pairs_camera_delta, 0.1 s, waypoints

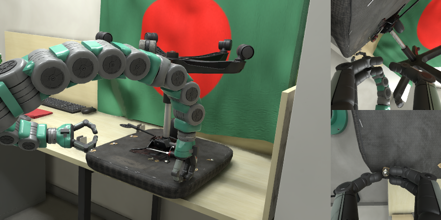R 58 237 1202, -7 97 24, 53 -17 83, 12, tips 0 -16 129, 12 14 130, -12 14 130. L -253 95 1336, 97 1 23, -11 -86 50, 11, tips 0 15 130, 12 -13 131, -12 -14 131. Camera 591, 7 -97 -25

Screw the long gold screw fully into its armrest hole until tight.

R: position x=+0 y=-1 z=+5 rotation rx=+4.0 ry=-55.1 rz=-13.5 grip=+1 thumb thumb_x=+0 thumb_y=+0 thumb_z=+0 index index_x=+0 index_y=+0 index_z=+0 middle middle_x=+0 middle_y=+0 middle_z=+0 | L: position x=+0 y=+0 z=+0 rotation rx=-0.5 ry=+0.2 rz=+0.0 grip=-1 thumb thumb_x=+0 thumb_y=+0 thumb_z=+0 index index_x=+0 index_y=+0 index_z=+0 middle middle_x=+0 middle_y=+0 middle_z=+0
